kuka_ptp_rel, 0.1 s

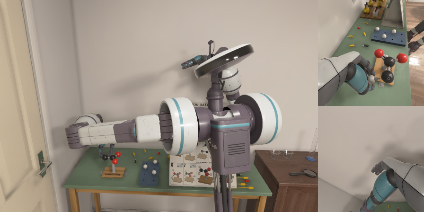R joints 80 25 -14 127 55 -100 105, 619 -55 710, 24 89 -38, 94 -31 -13, 119, tips 21 -14 152, 30 130 154, 6 130 155. L joints 80 59 -75 73 -82 86 128, 629 496 99, -45 29 -84, -26 86 44, 14, tips 17 -39 153, 35 -75 154, 8 -73 154. Torso joints 521. Base. Camera -762 471 926, 92 -24 -32, -25 -97 1

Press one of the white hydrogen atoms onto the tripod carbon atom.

R: PTP_REL {A1 0.03, A2 0.00, A3 0.01, A4 0.06, A5 0.01, A6 -0.04, A7 0.05}
L: PTP_REL {A1 -0.07, A2 0.52, A3 0.05, A4 0.90, A5 -0.26, A6 -0.52, A7 0.83}
L: GRIP(0.0)
